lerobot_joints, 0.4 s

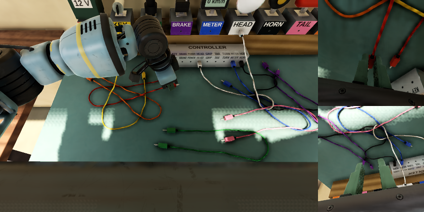R joints 127 85 -80 125 89 -90 39, 436 -411 200, 32 0 -95, 0 100 0, 27. L joints 105 15 -82 91 75 -76 1, 516 -40 43, 9 -29 -95, 96 28 0, 11. Torso joints 376. Base. Head 0 60. Camera 192 0 460, 50 0 -87, 0 -100 0
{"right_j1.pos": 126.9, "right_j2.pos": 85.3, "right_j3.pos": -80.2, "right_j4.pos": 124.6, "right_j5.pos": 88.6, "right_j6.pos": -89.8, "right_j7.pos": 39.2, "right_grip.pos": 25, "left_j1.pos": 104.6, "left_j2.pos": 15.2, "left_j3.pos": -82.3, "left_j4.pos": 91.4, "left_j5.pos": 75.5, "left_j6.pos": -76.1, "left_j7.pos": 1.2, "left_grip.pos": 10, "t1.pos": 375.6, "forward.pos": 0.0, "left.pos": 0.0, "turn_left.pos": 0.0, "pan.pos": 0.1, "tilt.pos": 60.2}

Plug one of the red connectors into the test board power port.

{"right_j1.pos": 126.9, "right_j2.pos": 85.3, "right_j3.pos": -80.2, "right_j4.pos": 124.6, "right_j5.pos": 88.6, "right_j6.pos": -89.8, "right_j7.pos": 39.2, "right_grip.pos": 25, "left_j1.pos": 110.1, "left_j2.pos": 21.0, "left_j3.pos": -79.7, "left_j4.pos": 97.4, "left_j5.pos": 76.9, "left_j6.pos": -82.9, "left_j7.pos": 18.0, "left_grip.pos": 0, "t1.pos": 375.8, "forward.pos": -0.2, "left.pos": 0.0, "turn_left.pos": 0.0, "pan.pos": 0.2, "tilt.pos": 60.2}
